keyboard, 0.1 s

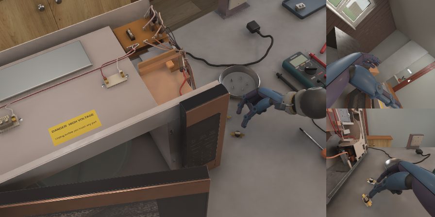R 190 988 654, -65 74 -16, -24 0 97, 18, tips 16 17 144, 15 65 142, 6 35 78, -9 31 71. L -127 399 46, -26 -9 96, 97 -5 25, 116, tips 15 27 139, 23 -111 142, 6 -111 142, -11 -111 137. Camera 1037, -5 82 58, 100 6 0

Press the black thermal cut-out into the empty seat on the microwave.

R> a3 r2 w9 l1 x1 L> w1
